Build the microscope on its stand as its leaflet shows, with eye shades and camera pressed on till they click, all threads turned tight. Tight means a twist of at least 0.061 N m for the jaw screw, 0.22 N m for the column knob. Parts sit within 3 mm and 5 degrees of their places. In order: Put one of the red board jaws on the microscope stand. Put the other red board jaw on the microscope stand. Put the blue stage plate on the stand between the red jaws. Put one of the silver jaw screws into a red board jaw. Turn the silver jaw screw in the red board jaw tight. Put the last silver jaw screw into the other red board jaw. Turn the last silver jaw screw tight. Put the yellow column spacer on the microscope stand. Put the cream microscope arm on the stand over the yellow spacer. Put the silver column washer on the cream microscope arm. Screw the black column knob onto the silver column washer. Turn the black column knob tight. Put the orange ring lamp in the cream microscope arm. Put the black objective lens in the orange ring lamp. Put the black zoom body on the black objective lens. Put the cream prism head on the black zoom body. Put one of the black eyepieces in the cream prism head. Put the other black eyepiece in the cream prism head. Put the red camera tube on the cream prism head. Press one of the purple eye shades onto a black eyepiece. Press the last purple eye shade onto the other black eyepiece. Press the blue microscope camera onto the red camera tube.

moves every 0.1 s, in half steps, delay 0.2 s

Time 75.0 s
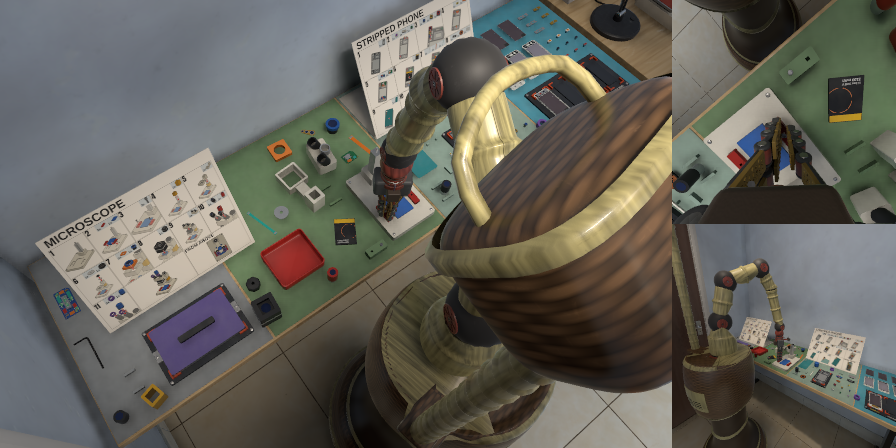C562 R543811423500600500400500498008e553644386

hold
hold
R499496499500518500500
R496496498500564500500
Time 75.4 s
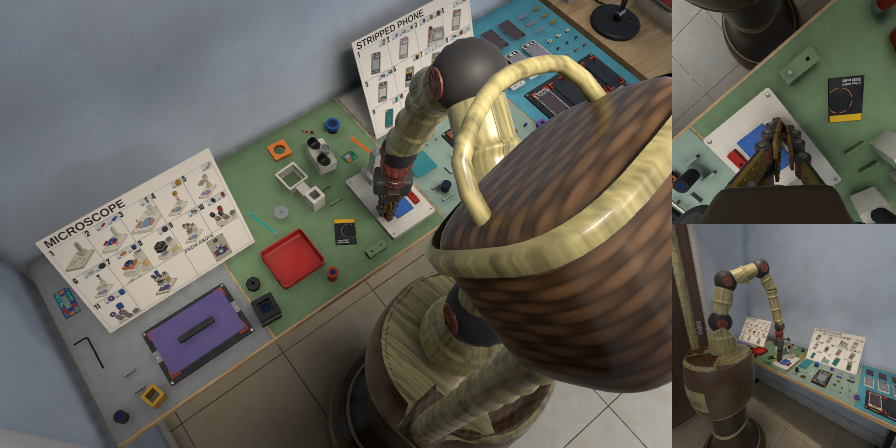C562 R543811423500600500400500498007e553644386

R493496498500604500500
R493496498501622501500
R493496501501624501500
R496496501500624500500
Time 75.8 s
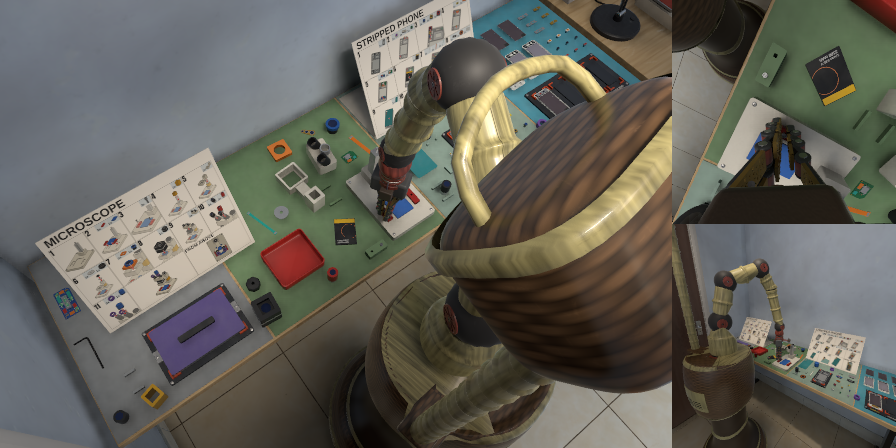C562 R542811424501600500411500546006e553644386

R497496503500624500500
R498496504500626500500
R500496503500626500500
R501496504500626500500
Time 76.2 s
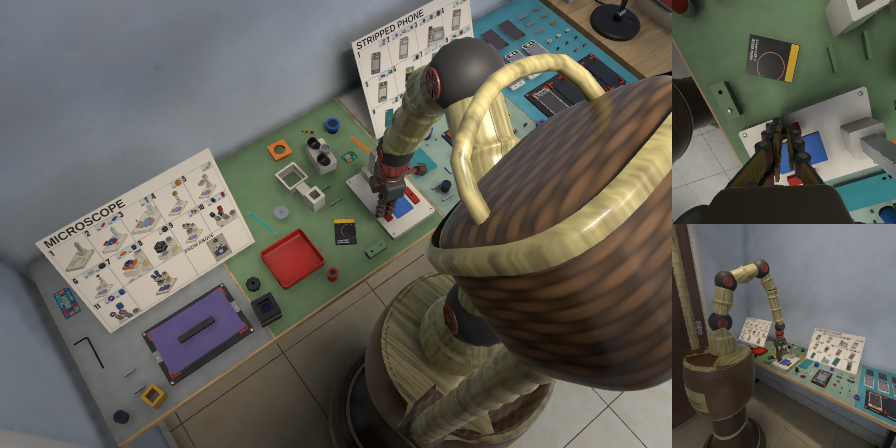C562 R541811425500600500479500598006e552644387

R503496503500624500500
R504496502500624500500
R506496500500624500500
R507496499500626500500
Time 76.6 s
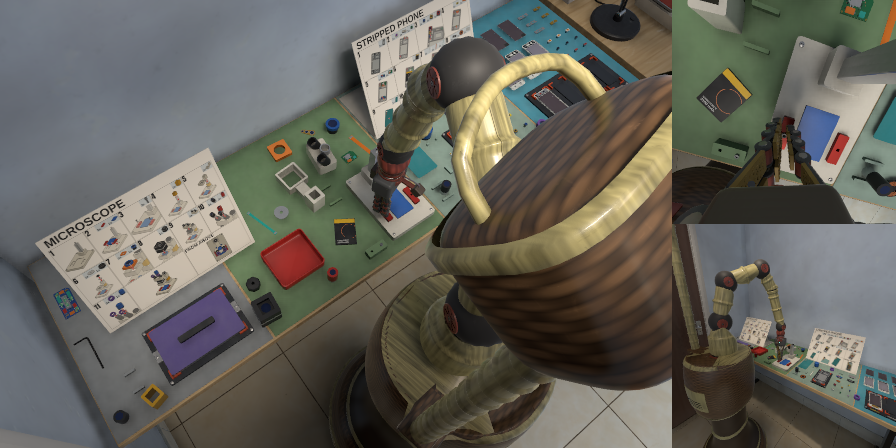C562 R541811426500600500563500578006e553645387

R506496497500626500500
R507496496500624500500
R507496493500624500500
R506496492500626500500
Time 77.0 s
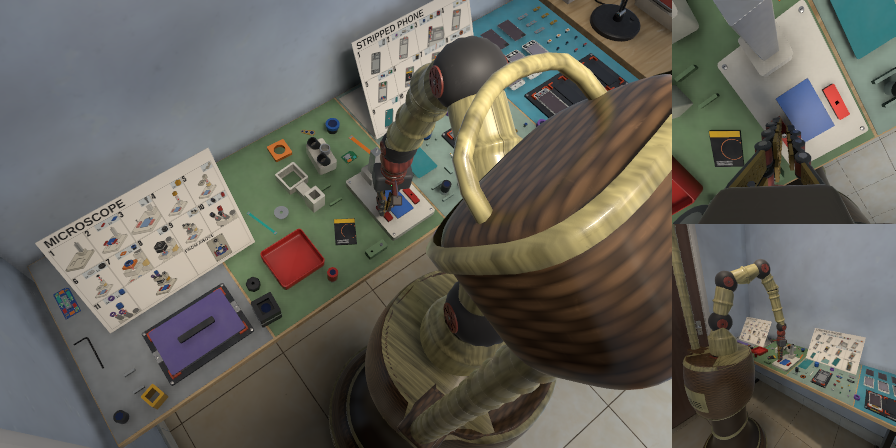C562 R543811427500600500599500489006e554645388

R506496492499626499500
R504496490499624499500
R503496489500624500500
R500498489500624500500
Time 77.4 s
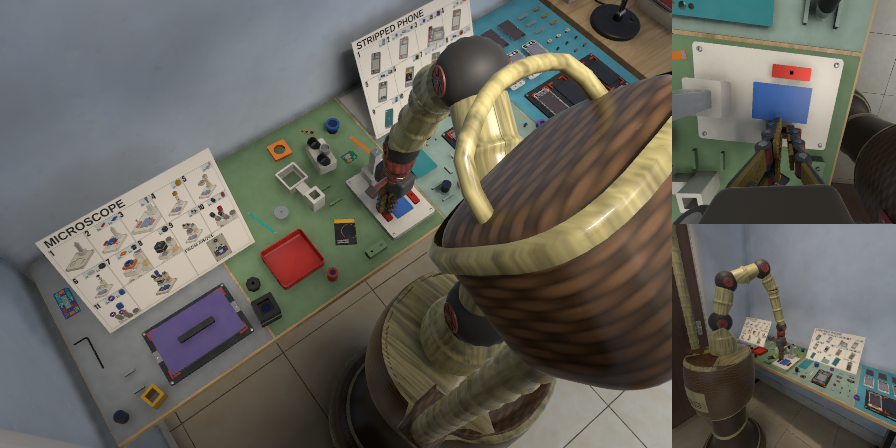C562 R544811426500600500554500416006e555645387

R499498487500624500500
R497498489500624500500
R496498490500626500500
R495496491499626501500
